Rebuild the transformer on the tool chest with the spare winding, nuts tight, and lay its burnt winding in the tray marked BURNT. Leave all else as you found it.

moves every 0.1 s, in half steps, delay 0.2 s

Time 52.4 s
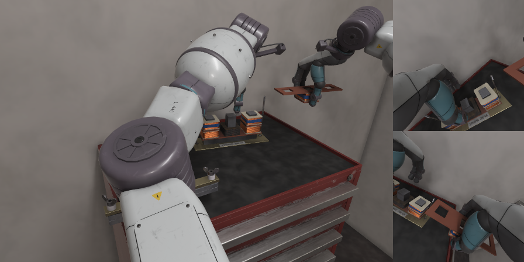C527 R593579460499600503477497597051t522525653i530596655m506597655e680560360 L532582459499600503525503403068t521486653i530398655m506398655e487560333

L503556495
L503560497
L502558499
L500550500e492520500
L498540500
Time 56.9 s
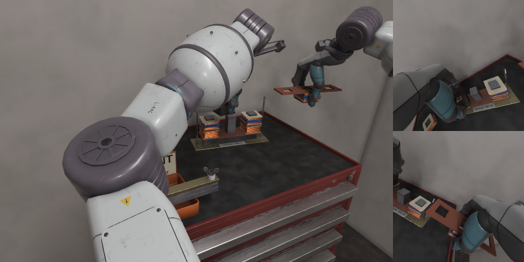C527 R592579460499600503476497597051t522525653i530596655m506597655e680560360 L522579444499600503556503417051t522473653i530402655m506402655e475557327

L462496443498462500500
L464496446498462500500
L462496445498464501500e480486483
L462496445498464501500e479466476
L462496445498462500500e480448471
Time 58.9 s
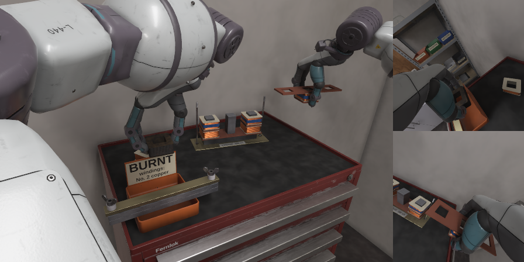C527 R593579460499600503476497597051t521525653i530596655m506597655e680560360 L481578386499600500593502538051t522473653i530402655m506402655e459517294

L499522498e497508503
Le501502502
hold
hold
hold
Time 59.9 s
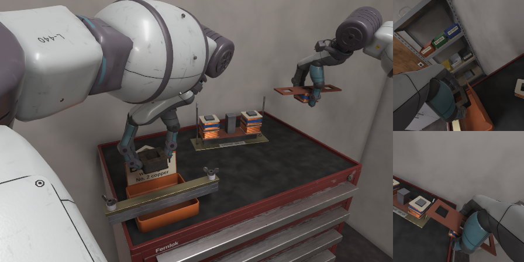C527 R593579460499600503476497597051t521525653i530596655m506597655e680560360 L480585384498600499590502543051t522473653i530402655m506402655e457519294

L502516500
L504536501
L502548500
L500550500t501481496e494516507
L500550500e494516507
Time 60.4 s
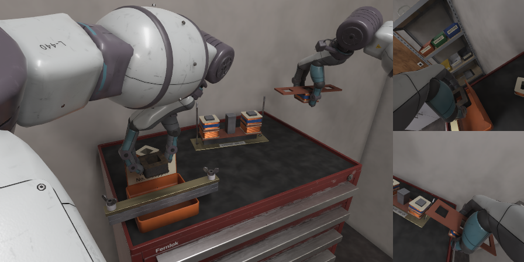C527 R593579460499600503476497597051t521525653i530596655m506597655e680560360 L480592384498600499590502543051t523473653i529402655m505402655e456522296

L502550499e494520509
L500550498e494520509
L500548500e494520509
L500538500e494518507
L500530498500500498500e497512505
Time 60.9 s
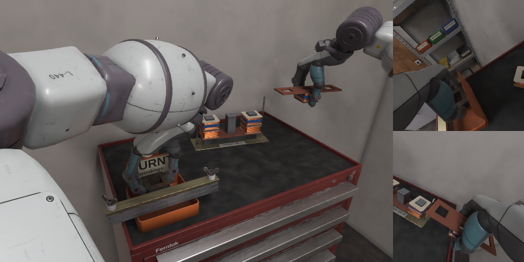C527 R593579460499600503476497597051t521525653i530596655m506597655e680560360 L480606385498600499590502543051t523473653i529402655m505402655e455528298

L500518498
L500510498t500481496
L500510498
L500508500500500500500
hold
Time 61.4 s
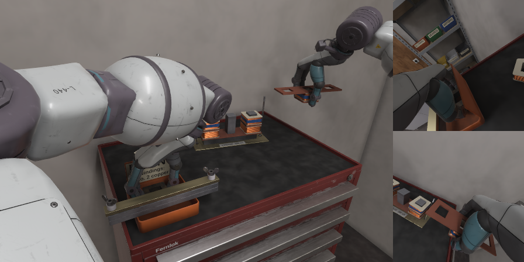C527 R593579460499600503476497597051t521525653i530596655m506597655e680560360 L480610384498600499590502543050t522473653i529403654m505402654e455530299

hold
L500498500500500500500
hold
Rt502519496
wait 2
L500498500
hold
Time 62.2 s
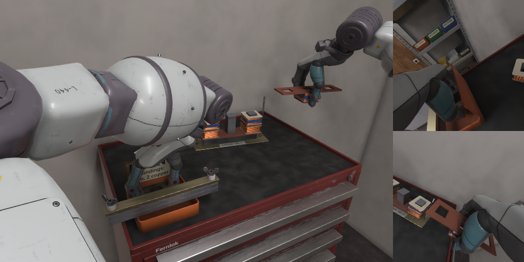C527 R593579460499600503476497597051t521525653i530596655m506597655e680560360 L480610385498600499590502543051t522473653i529403655m505402654e455530299

hold
L500498498
L500500498t500486497i500510499m501505499
Lt500495500i500503500m500502500
Lt500501500i500499500m500499500
hold
Li500499500m500499500
Lt500501500i500499500m500499500
Lt500502500i500497500m500497500
Lt500509500i500493500m500492500
Lt500512500i500493500m500490500
Lt500509500i500496500m500489500
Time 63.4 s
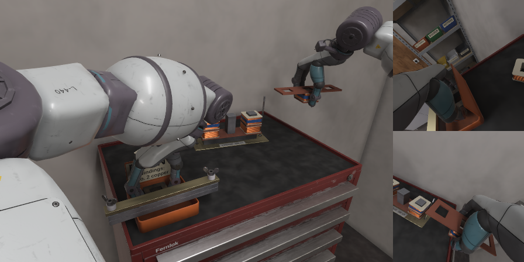C527 R593579460499600503476497597051t521525653i530596655m506597655e680560360 L481610385498600499590502543062t522480653i529396655m506399655e455530299

Li501500500m500490500
Li500502500m500490500
L495496497i500503500
L495482497m501490500
L495462497
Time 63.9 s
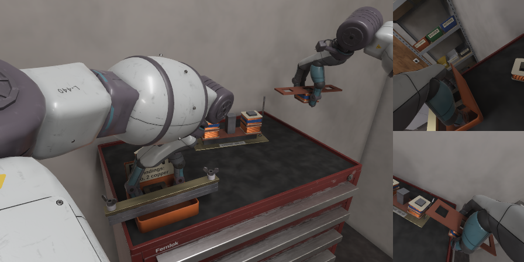C527 R593579460499600503476497597051t521525653i530596655m506597655e680560360 L481610385498600499590502543071t522487653i530396655m506395654e455529300

L495444497m500492499
L499432498m500504500e506472485
L502426500500502500500m499508500e510468486
L500424508500506500500m500509501e513468489
L493430521500514500500m500506500e514474493
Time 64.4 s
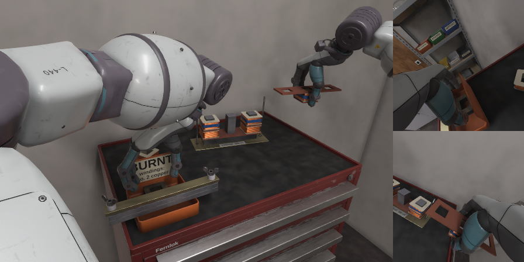C527 R592579460499600503476497597051t521525653i530596655m506597655e680560360 L480595384498600499591502542073t522487653i530397655m506390654e456524296

L488440534500522500500m500504500e515482499
L485464546500528500500e511492505
L483484553500532500500e506502508
L482496555502536500500e502506509
L482500557502536500500e501508506
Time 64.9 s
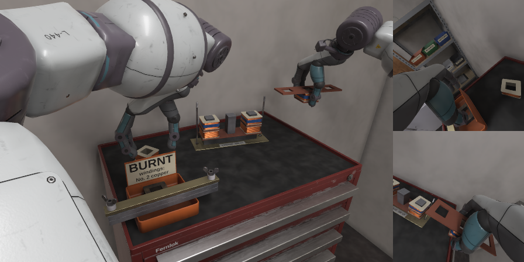C527 R593579460499600503476497597051t521525653i530596655m506597655e680560360 L477582394498600499598502522070t522487653i530397655m506397655e459520296

L482500555502536500500e498510508
L484502556504536501500e489524510
L484500558504536501500e483536510
L482504557502536500500
L480502557502536500500
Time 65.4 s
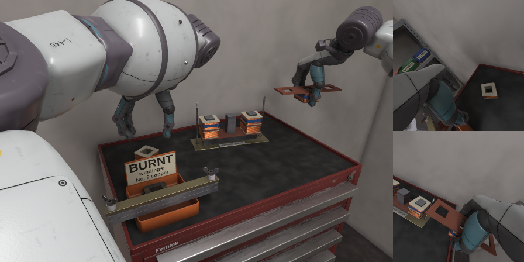C527 R593579460499600503476497597051t521525653i530596655m506597655e680560360 L472582410498600499599502488070t522487653i530397655m506397655e458525299

L482502555504534501500e487530509
L483508553504534499500e483542512
L483520552502534499500
L485544544502528500500
L492564533504520501500
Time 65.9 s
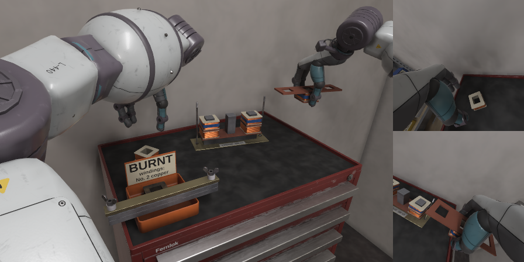C527 R593579460499600503476497597051t521525653i530596655m506597655e680560360 L467584425498600500590502457070t522487653i530397655m506397655e456534303

L496570517502512499500
L499560506502504499500e487524501
L498534500
hold
hold
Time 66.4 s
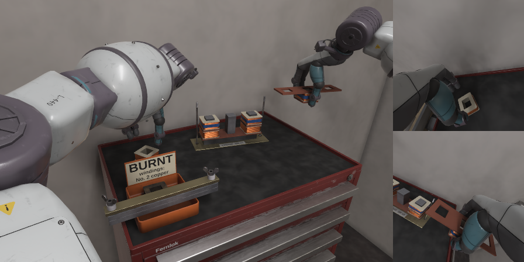C527 R593579460499600503476497597051t521525653i530596655m506597655e680560360 L466598430498600501586502448070t522487653i530397655m506397655e453541305

hold
L501520502
L502540507
L503548505
L501542502e499512504
